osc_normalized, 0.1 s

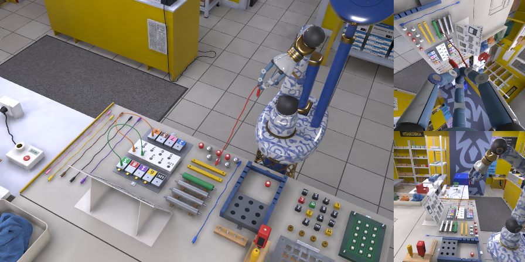R 392 -59 1463, 45 -46 -77, 53 -55 64, 0, tips 0 -6 148, 6 3 149, -5 3 149. Base. Camera 1516 225 2382, -62 -30 -72, -48 88 4

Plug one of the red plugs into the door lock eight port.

[0.000, 0.000, 0.000, 0.000, 0.000, 0.000, 0.85, 0.000, 0.000, 0.000, 0.000, 0.000, 0.000, 0.000, 0.000, 0.000, 0.000, 0.000, 0.000]
